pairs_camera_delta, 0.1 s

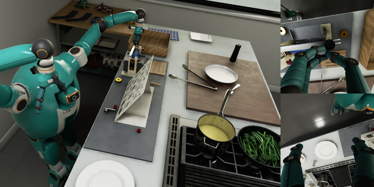R -363 26 992, -10 77 62, 43 -53 73, 126, tips 0 -75 146, 12 74 147, -12 74 147. L -22 -388 1878, -10 78 62, 35 -56 75, 0, tips 0 4 139, 12 -12 145, -12 -2 140. Base. Camera 1078, 10 -78 -62

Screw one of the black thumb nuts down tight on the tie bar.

R: position x=-2 y=-2 z=+1 rotation rx=-0.1 ry=+0.0 rz=-0.1 | L: position x=-10 y=-5 z=+6 rotation rx=-2.2 ry=+17.8 rz=+15.4 grip=+17 thumb thumb_x=+0 thumb_y=+15 thumb_z=+7 index index_x=+0 index_y=-4 index_z=+2 middle middle_x=+0 middle_y=-13 middle_z=+6 | base forward=+0 left=+0 turn_left=+0.1
